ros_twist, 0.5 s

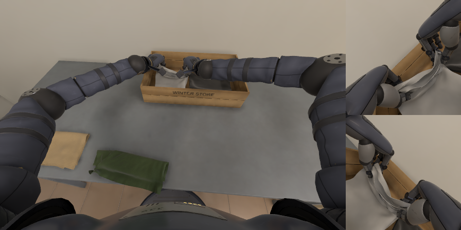R 714 -66 93, 37 11 -92, 88 27 39, 2, tips 13 34 125, 23 50 125, 3 53 126, -13 48 122, -28 49 109. L 732 56 94, 36 -17 -92, -83 39 -40, 0, tips 17 -38 125, 20 -54 127, 3 -52 126, -12 -48 122, -28 -49 109. Base. Head 0 55. Camera 123 0 550, 57 0 -82, 0 -100 0

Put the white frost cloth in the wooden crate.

right_twist: {linear: {x: 0.058, y: -0.004, z: -0.053}, angular: {x: 0.01, y: -0.05, z: 0.04}}
right_gripper: {position: 0.000}
right_thumb: {thumb_x: 0.000, thumb_y: 0.000, thumb_z: 0.000}
right_index: {index_x: 0.000, index_y: 0.000, index_z: 0.000}
right_middle: {middle_x: 0.000, middle_y: 0.000, middle_z: 0.000}
right_ring: {ring_x: 0.000, ring_y: 0.000, ring_z: 0.000}
right_little: {little_x: 0.000, little_y: 0.000, little_z: 0.000}
left_twist: {linear: {x: 0.050, y: -0.004, z: -0.052}, angular: {x: -0.02, y: -0.04, z: 0.05}}
left_gripper: {position: 0.000}
left_thumb: {thumb_x: 0.000, thumb_y: 0.000, thumb_z: 0.000}
left_index: {index_x: 0.000, index_y: 0.000, index_z: 0.000}
left_middle: {middle_x: 0.000, middle_y: 0.000, middle_z: 0.000}
left_ring: {ring_x: 0.000, ring_y: 0.000, ring_z: 0.000}
left_little: {little_x: 0.000, little_y: 0.000, little_z: 0.000}
cmd_vel: {linear: {x: 0.000, y: 0.000}, angular: {z: 0.000}}
head: {pan: 0.00, tilt: 0.00}
